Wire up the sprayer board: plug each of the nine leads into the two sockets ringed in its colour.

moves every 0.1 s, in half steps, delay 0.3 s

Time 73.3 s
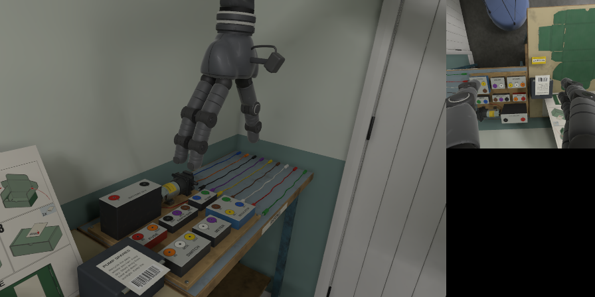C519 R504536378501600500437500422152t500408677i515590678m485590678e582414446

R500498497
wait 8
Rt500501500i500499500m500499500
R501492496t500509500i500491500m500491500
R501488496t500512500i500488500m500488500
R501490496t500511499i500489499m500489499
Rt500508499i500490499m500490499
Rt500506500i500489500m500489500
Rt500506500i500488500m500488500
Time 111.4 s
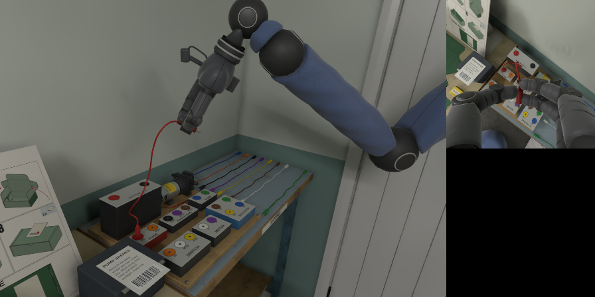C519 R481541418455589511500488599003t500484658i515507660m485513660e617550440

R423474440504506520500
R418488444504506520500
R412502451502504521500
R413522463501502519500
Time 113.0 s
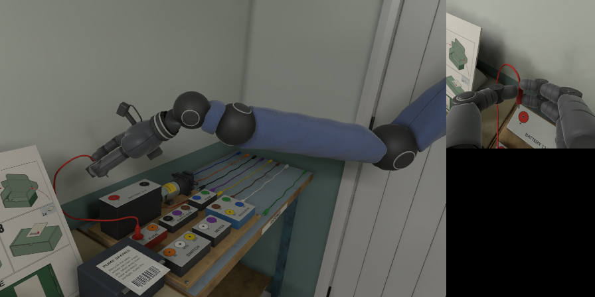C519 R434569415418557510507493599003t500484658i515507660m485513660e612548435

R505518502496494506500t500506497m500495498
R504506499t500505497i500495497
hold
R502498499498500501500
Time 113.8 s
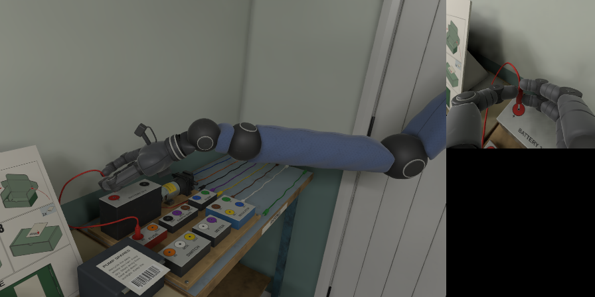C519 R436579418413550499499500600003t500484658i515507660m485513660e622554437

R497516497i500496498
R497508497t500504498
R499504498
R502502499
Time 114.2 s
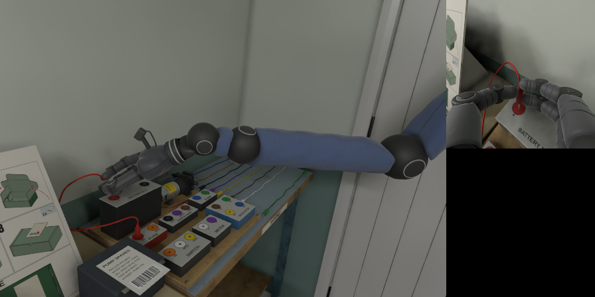C519 R436582419413550499499500600003t500484659i515507660m485513660e622554437

R506498500
R512496497
R514496499
R514498499t500504498m500497499
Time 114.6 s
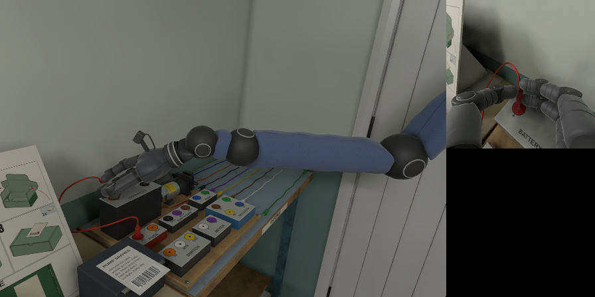C519 R435583419413550499499500600003t500484659i515507661m485513660e621554436

R514498499
R514500497
R514504499t500505498m500497498
R514508499i500496498e506504510
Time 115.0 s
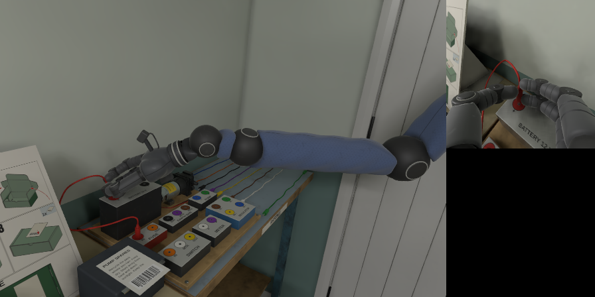C519 R438582419413550499499500600003t500484659i515507660m485512660e623555437

R514508499t500506497i500495498m500497498e506504510
R513506499501500497500e503502503
R508502499501500485500e484490498
R504500499502500471500
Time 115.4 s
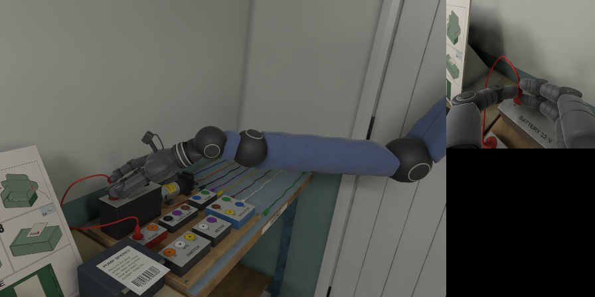C519 R441583418413550499499500600002t500484659i515507660m485510659e626557438

R501498497502500467500
R501496497501500465500
R502496499501500463500i500495498
R502496499501500463500m500499500
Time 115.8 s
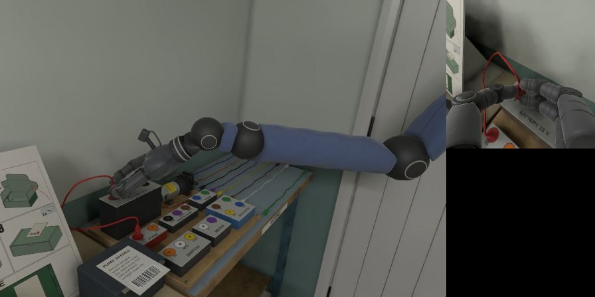C519 R442584418421561500499500600002t500484659i515507660m485509658e623555437

R500496500501500465500
R500496500500500468500
R501504497500500478500t500507496i500494498
R503514497
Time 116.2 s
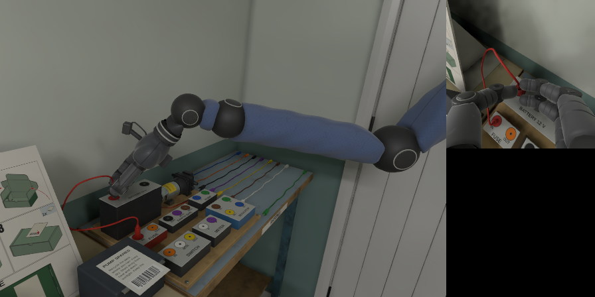C519 R442584419439580500499500600001t500484660i515507660m485508658e612548432

R504520499
R504528499
R501528497
R503530497
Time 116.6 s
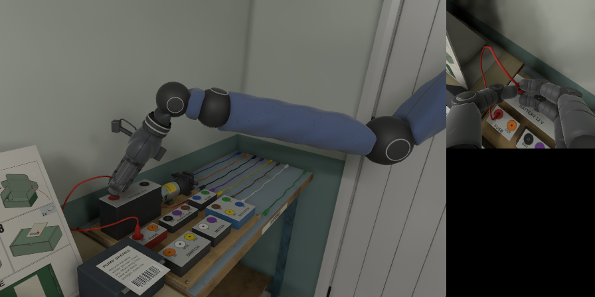C519 R442584419450586500499500600001t500484659i515507659m485508658e604542428

R503530497
hold
hold
R506518498i500494500
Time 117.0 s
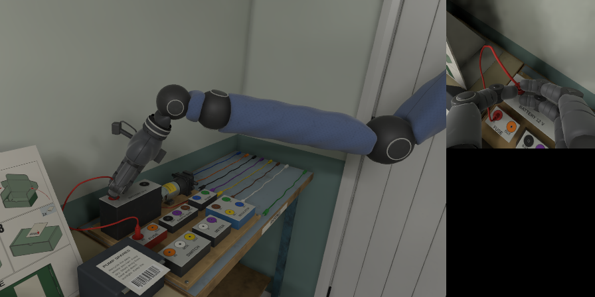C519 R442585419449586499499500600001t500484659i515508658m485508658e604541428

R506508498t500504498i500498501m500503501e498498507
R505504496t500498499i500507502m500508502
R505502496t500495500i500512502m500512502
R505500496t500494501i500514503
R505496496i500514504
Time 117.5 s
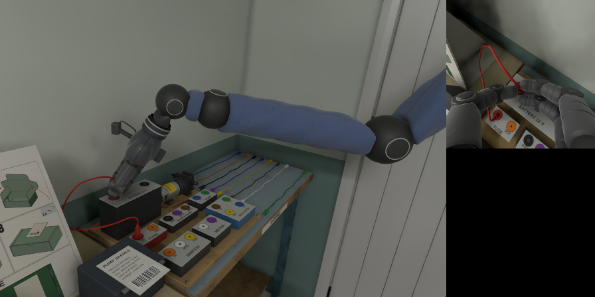C519 R442585419450587500499500600002t500484659i515508658m485509658e604541429

R510484498t500498500i500508503
R517472500i500501501
R523466510
R525464527500504500500
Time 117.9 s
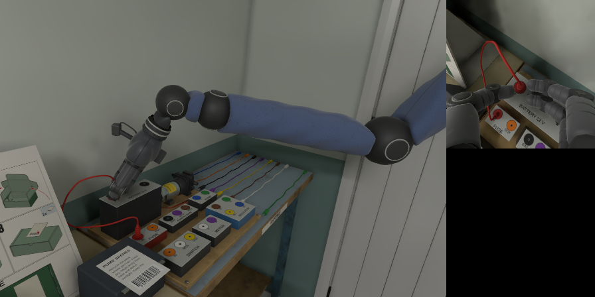C519 R443585419450587500499500600020t500478659i515521660m485520660e604542429

R535470557496522500500
R545478583489540498500
R549486597486550497500
R545496598486554497500
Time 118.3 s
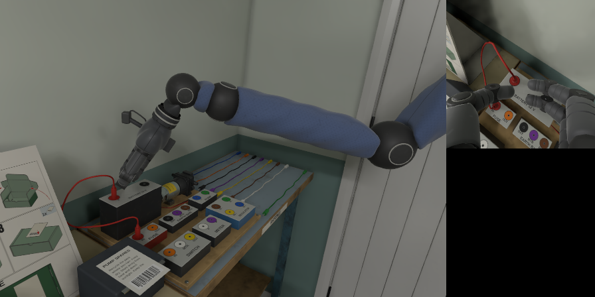C519 R448578424450587501503500600020t500478659i515521661m485520660e608545429

R543502599488556496500
R542506597488558496500e511500551
R541512600488558496500e510498552
R540518602486556497500e505496545
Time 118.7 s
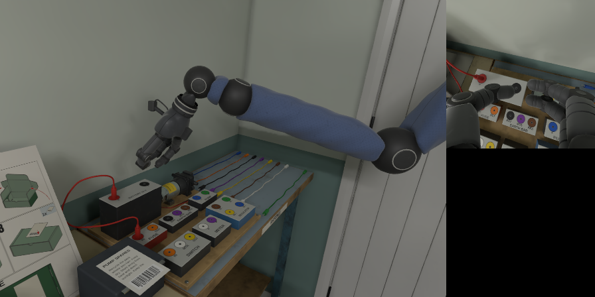C519 R458577445454588509539511591020t500478659i515521661m485520660e614549434

R537524599486556497500e500492539
R535528596488558496500
R532536588488558496500
R527542580486556497500
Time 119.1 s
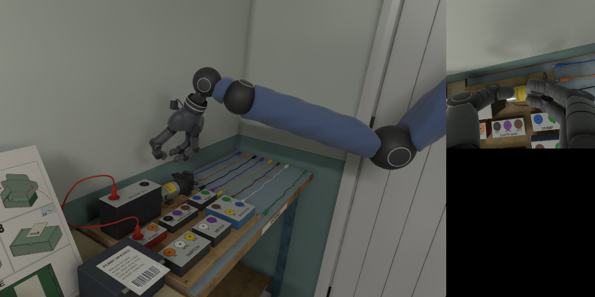C519 R467581469462591518574519564020t500478659i515521661m485520660e618550444

R518546562486556497500
R510546543488554496500
R504536522492538497500
R503524507497522499500
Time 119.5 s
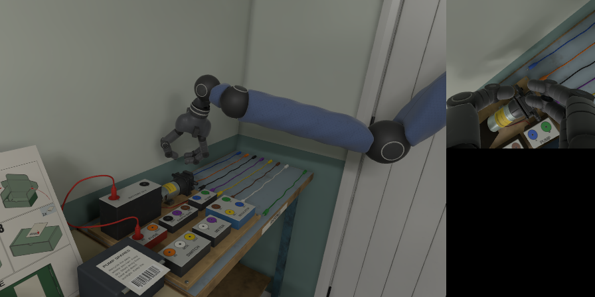C519 R473590488473594521594522525020t500478659i515521661m485520660e617548449

R503510501500510500500
hold
hold
hold
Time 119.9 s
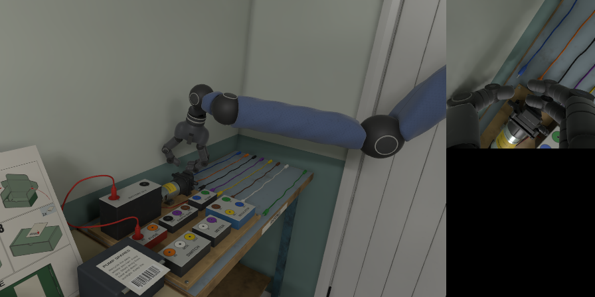C519 R474598493480596521598521499020t500478659i515521661m485520660e612545450

R499520496
R497544497499498498500
R496556495e486492486
R497550497500498500500
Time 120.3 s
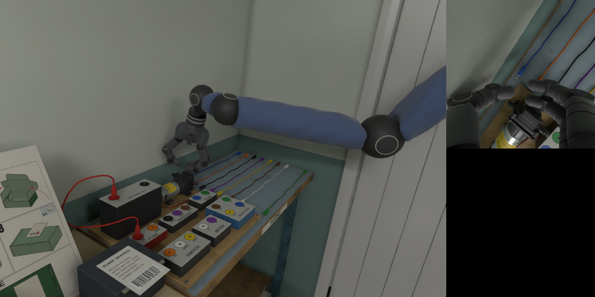C519 R474598493480595522598521499020t500478659i515521661m485520660e612545450

R498542501
R502528506
R505512509
R508508514m500502502
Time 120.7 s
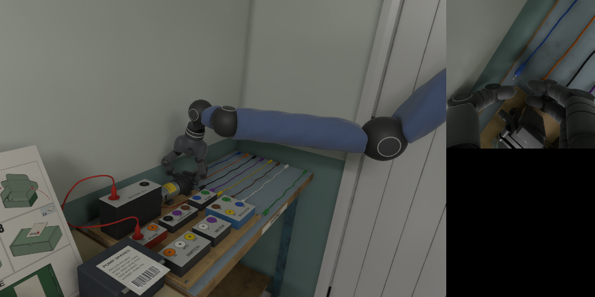C519 R474610492479595522598522501019t500479658i515521661m485520660e612546447

R512504521t500499500m500504503
R517502528
R521500532m500504503
R519496531i500500499
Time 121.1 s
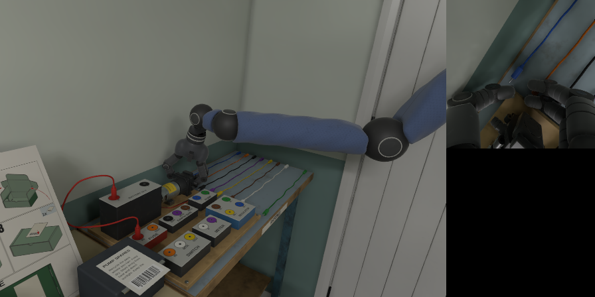C519 R475613494479595522598522502019t500478658i515521661m485518659e613546446

R511482517
R504470505497506499500m500503502
R507472502494514496500m500500499
R512482504488524492500m500499499
